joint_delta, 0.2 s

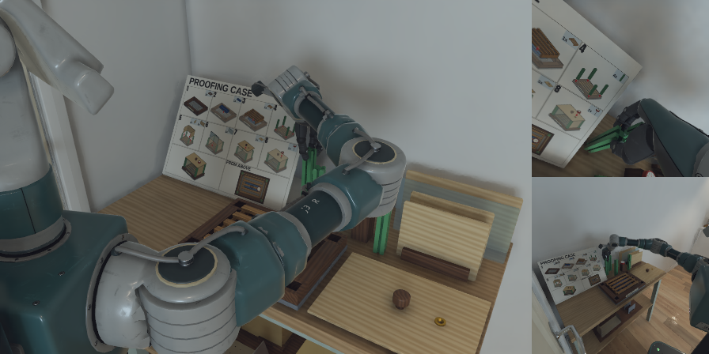R joints 92 36 -84 70 56 -79 62, 727 -231 166, 1 -1 -100, 89 -46 1, 18, tips 15 29 124, 24 63 125, 6 63 125, -9 40 59, -21 39 54. Torso joints 608. Base. Camera -279 -318 662, 86 17 -49, 19 -98 -1

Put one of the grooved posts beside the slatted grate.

R530496516497513465481485t502519494i498490497m499492496r500501499l500500499 B500500500
